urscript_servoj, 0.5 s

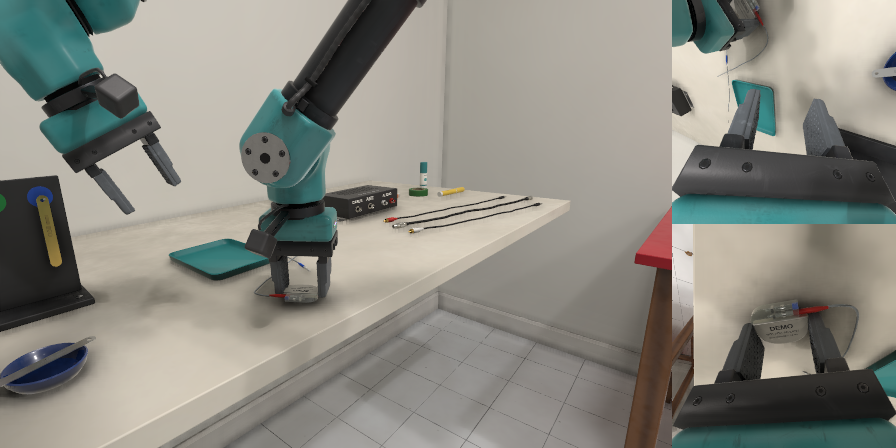R joints -24 58 94 -33 40 90, 657 9 23, 4 -2 -100, 62 78 1, 49. L joints -5 40 85 7 53 6, 685 185 172, 3 -44 -90, -8 90 -44, 47. Camera 190 211 237, 85 -47 -25, -49 -87 -3
servoj([-0.4115, 1.0063, 1.6492, -0.5846, 0.6901, 1.5660]) # right
rq_move(123) # right
servoj([-0.0945, 0.7042, 1.4770, 0.1222, 0.9284, 0.1082]) # left
rq_move(126) # left

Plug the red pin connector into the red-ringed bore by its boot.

servoj([-0.4081, 1.0223, 1.6500, -0.6071, 0.6802, 1.5807]) # right
rq_move(92) # right
servoj([-0.0577, 0.6808, 1.4715, 0.0179, 0.9758, 0.1191]) # left
rq_move(118) # left
